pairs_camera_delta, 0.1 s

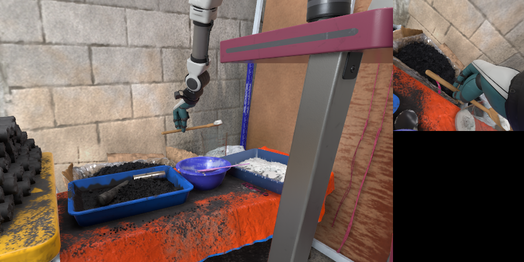R -61 -10 1120, 4 96 29, -53 -23 82, 7, tips 15 35 124, 24 56 125, 5 56 126, -10 43 56. Camera 392, -3 -98 -20

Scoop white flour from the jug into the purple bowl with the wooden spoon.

position x=-1 y=-1 z=+0 rotation rx=+0.2 ry=+0.4 rz=-0.5 grip=-7 thumb thumb_x=+2 thumb_y=+20 thumb_z=-7 index index_x=-2 index_y=-8 index_z=-3 middle middle_x=+0 middle_y=-11 middle_z=-5 ring ring_x=+0 ring_y=+0 ring_z=+0
